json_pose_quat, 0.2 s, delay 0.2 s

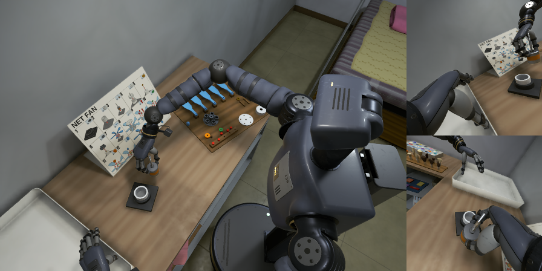R 583 -109 141, -25 18 -95, 59 81 0, 38, tips 15 19 124, 24 73 126, 5 71 125, -10 42 56, -22 41 51. L 669 213 151, 17 -54 -82, -67 55 -50, 96, tips 15 12 123, 21 -106 124, 4 -106 125, -13 -107 122, -28 -104 102. Base. Camera 358 361 1088, 2 -57 -82, -99 -11 5
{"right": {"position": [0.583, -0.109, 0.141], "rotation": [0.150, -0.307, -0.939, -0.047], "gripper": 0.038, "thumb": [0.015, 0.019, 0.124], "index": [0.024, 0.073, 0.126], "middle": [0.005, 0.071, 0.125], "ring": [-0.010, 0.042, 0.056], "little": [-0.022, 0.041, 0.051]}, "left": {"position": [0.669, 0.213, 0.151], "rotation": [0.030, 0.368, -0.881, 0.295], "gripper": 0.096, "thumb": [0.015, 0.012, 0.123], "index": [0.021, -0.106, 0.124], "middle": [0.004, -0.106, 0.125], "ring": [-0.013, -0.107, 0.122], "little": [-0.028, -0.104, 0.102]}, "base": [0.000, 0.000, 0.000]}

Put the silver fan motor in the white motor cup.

{"right": {"position": [0.618, -0.034, 0.135], "rotation": [0.151, -0.252, -0.955, -0.040], "gripper": 0.023, "thumb": [0.018, 0.051, 0.115], "index": [0.022, 0.056, 0.122], "middle": [0.005, 0.056, 0.120], "little": [-0.021, 0.041, 0.051]}, "left": {"position": [0.668, 0.213, 0.151], "rotation": [0.030, 0.368, -0.881, 0.296]}}
